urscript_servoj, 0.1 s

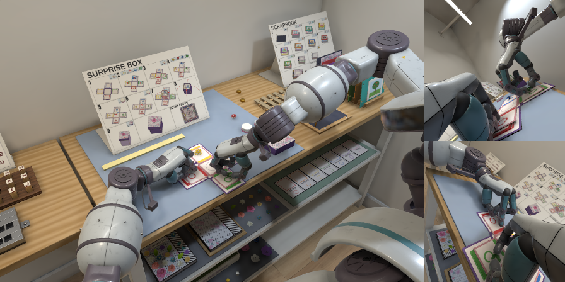R joints 140 33 -108 126 55 -59 73, 635 63 835, 3 0 -100, 84 54 2, 5, tips 25 39 133, 27 73 135, 9 55 83. L joints 84 57 -53 98 146 -49 -80, 730 144 841, 11 -70 -70, -10 70 -71, 0, tips 29 -54 100, 26 -60 154, 9 -55 93. Torso joints 274. Base. Camera 67 549 1548, 64 -47 -61, -59 -81 0
servoj([2.4404, 0.5780, -1.8861, 2.1916, 0.9623, -1.0274, 1.2694]) # right
rq_move(245) # right
set_thumb([0.025, 0.039, 0.133]) # right
set_index([0.027, 0.073, 0.135]) # right
set_middle([0.009, 0.055, 0.083]) # right
servoj([1.4743, 0.9904, -0.9252, 1.7022, 2.5478, -0.8626, -1.3942]) # left
rq_move(255) # left
set_thumb([0.029, -0.054, 0.100]) # left
set_index([0.026, -0.060, 0.154]) # left
set_middle([0.009, -0.055, 0.093]) # left
set_torso([0.274])
set_base([0.000, 0.000, 0.0000])

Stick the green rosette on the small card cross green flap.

servoj([2.4400, 0.5772, -1.8865, 2.1888, 0.9635, -1.0261, 1.2677]) # right
rq_move(255) # right
set_thumb([0.025, 0.041, 0.132]) # right
set_index([0.028, 0.070, 0.134]) # right
set_middle([0.009, 0.055, 0.084]) # right
servoj([1.4716, 0.9874, -0.9293, 1.6966, 2.5435, -0.8645, -1.3981]) # left
set_thumb([0.029, -0.054, 0.099]) # left
set_index([0.026, -0.054, 0.151]) # left
